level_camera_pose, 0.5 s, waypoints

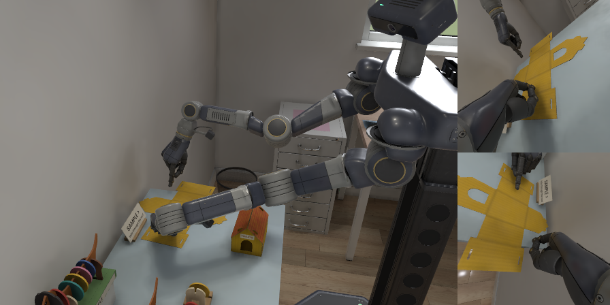R -157 747 1185, 4 97 24, -62 22 -75, 0, tips 32 78 95, 28 106 124, 5 40 64, -10 37 59, -22 37 55. L -159 794 884, -16 98 12, 16 14 -98, 0, tips 33 -78 95, 28 -107 124, 5 -40 64, -10 -38 59, -22 -37 54. Base. Camera 1600, 1 48 87, 100 -3 0
R461687546504597524438522425000t500500500i500500500m500500500r500500500l500500500 L460698471484598512516514402000t500500500i500500500m500500500r500500500l500500500 B500500500

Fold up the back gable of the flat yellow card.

R461687547505597524437522425000t501499499i500503498m500500501 L460699471484598512516514402000i501496497m500500501l500501501 B500501500
